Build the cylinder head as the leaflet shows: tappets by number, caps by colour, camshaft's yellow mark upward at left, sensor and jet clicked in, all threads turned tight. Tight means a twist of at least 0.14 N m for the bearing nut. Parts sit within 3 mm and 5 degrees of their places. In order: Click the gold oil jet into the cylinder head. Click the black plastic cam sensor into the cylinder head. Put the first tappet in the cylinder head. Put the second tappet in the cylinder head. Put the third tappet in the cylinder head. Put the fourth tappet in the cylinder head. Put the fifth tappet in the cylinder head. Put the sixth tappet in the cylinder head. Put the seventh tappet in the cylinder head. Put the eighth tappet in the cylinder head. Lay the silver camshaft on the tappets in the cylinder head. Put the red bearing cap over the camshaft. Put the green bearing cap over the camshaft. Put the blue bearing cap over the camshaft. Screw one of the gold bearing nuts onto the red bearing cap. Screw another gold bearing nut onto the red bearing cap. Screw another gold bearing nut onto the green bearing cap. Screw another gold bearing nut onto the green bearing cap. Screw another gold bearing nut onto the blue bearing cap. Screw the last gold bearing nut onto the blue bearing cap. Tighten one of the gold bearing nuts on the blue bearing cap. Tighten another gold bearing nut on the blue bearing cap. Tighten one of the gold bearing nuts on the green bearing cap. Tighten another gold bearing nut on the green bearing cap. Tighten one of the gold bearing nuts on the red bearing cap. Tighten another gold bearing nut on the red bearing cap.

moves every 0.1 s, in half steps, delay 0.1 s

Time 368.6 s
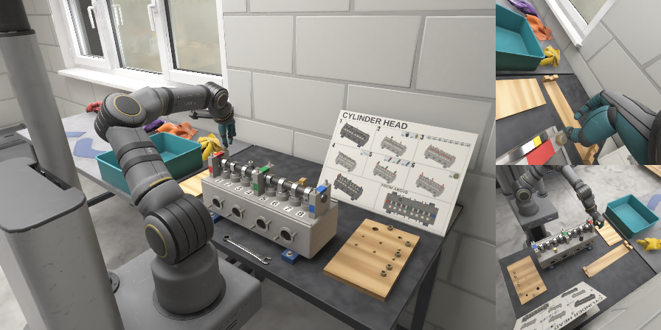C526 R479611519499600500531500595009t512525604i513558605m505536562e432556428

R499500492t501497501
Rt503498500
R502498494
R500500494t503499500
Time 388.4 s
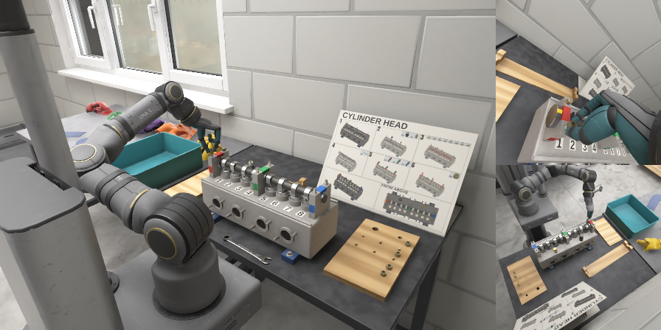C526 R466608504500600500593500536003t513528604i513549606m506537553e410581423

R502510500
R502510500
R502508500
R502506500
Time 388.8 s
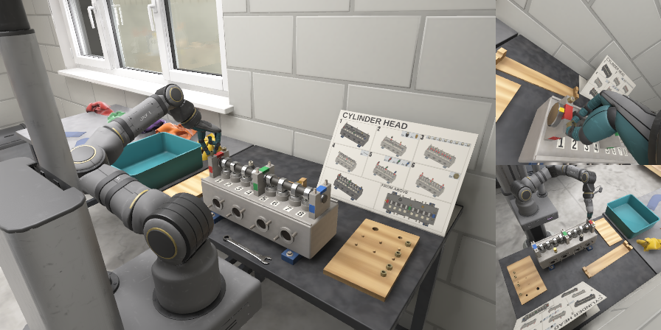C526 R466610504500600500593500536003t513528604i513549606m506537553e410581423

R502504500
R502504500
R502500500
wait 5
Rt501509497i501491497
Rt500504499i500496499
Rt500499500i500501500
Rt500499500i500501500
Rt500498500i500501500
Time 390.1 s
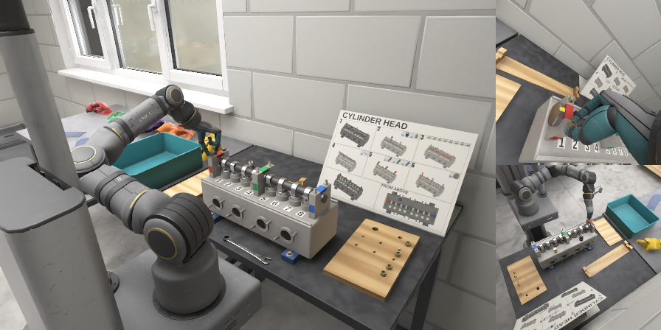C526 R466610504500600500593500536005t513527604i513551606m506537553e410582423

Rt500498500i500502500
R511496509t500496500i500505500m500500501
R517494519t500495500i500507499m500498503
R520494521500498500500m500499506
R517496517i500503500m500499506
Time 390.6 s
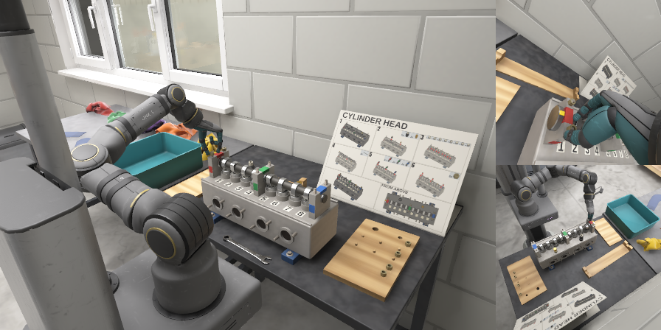C526 R468610506500600499593500537016t512519605i513557605m506536556e412581425

R517498511m500500505
R521498507m500501504
R522500500t500506499m500500502
R524500494t499507499m500500502
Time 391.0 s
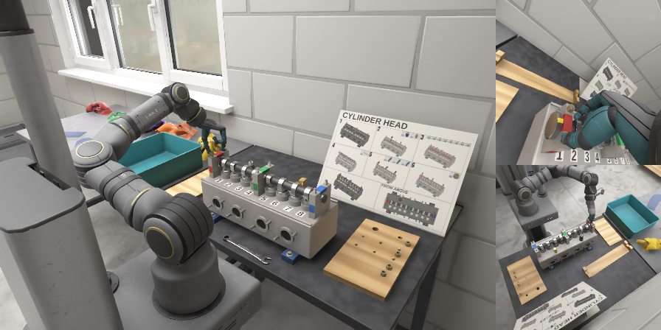C526 R470610508500600500593500537019t515516605i513558606m506536561e413580426

R521500486t497508499m500500501
R517500483t495507499
R509498479t492505499
R500498478t490501499
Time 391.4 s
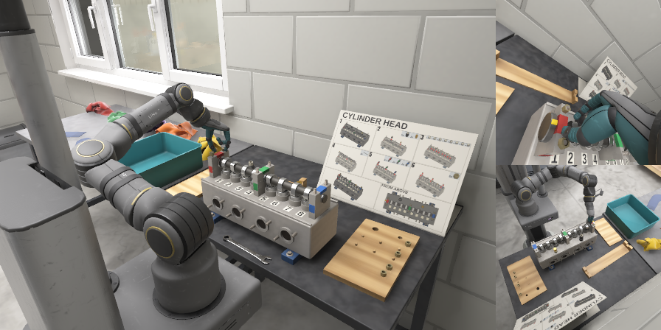C526 R473610506500600500593500537009t515526604i513558606m506536562e413580426

R493500484t494499500
Rt499497501
R498500496t502496501
R498498496
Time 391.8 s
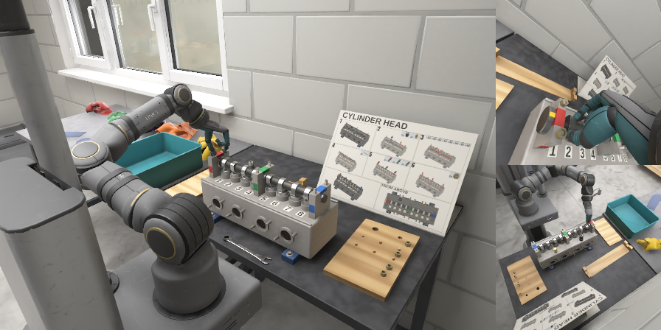C526 R472610504500600500593500537011t510524604i513558606m506536562e412580424

R496498496t503497501
R494500496t503497501
R492500501
R490500503t503498500
